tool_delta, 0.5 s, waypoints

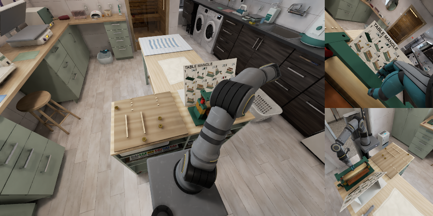R 396 460 493, 0 100 0, -23 0 97, 30, tips 14 17 105, 18 60 105, 4 60 105. Base. Head -13 52. Camera 685, 0 79 62, 100 0 0

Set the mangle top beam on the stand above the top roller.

R499499512501500500485t503528491i499481494m500491497 B500500500 E500500
